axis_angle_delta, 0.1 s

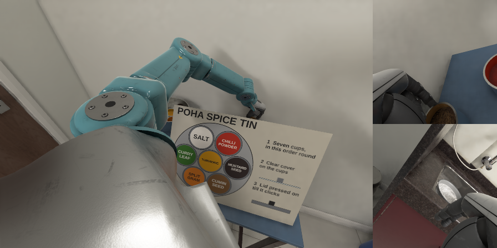R 415 -500 999, 0 -1 -100, 67 -74 0, 96, tips 15 -12 123, 21 106 124, 4 106 125. L 585 450 890, 0 0 -100, -100 -10 0, 37, tips 15 -10 125, 15 -81 125, 6 -43 74. Base. Head 68 45. Camera 87 75 1399, 26 66 -71, 93 -37 0

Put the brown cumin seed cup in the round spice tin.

left position: 0.0 0.0 0.0; gripper: 2.1; thumb: 0.0 -0.9 -0.1; index: 0.1 1.1 -0.1; middle: 0.0 0.0 -0.3
base: 0.0 0.0 0.0
